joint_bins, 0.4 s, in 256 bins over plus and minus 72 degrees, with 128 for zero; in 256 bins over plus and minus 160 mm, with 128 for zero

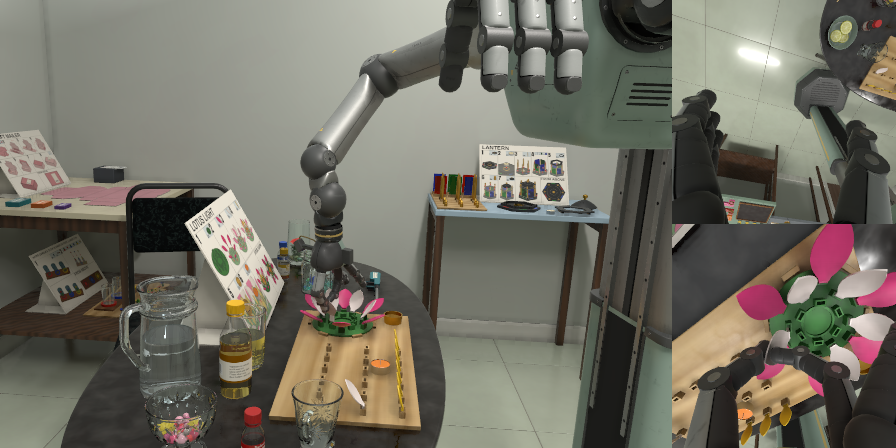R joints 69 59 -114 101 -55 -19 -100, 377 -371 82, -6 -7 -100, -65 -75 9, 0, tips 0 -19 145, 23 101 130, 0 -6 134, -23 103 129. L joints 4 134 5 124 -69 40 -138, 376 414 550, 0 0 -100, 0 -100 0, 126, tips 0 76 145, 23 -74 147, 0 -74 147, -23 -74 147. Torso joints 881. Base. Camera 537 823 530, -14 -97 -22, -99 13 3

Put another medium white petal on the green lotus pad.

127 127 128 126 129 127 128 0 128 128 128 128 128 128 128 128 128 128 128 128 128 128 128 128 128 128 128 255 128 128 128 128 128 128 128 128 128 128 128 128 128 128 128 128
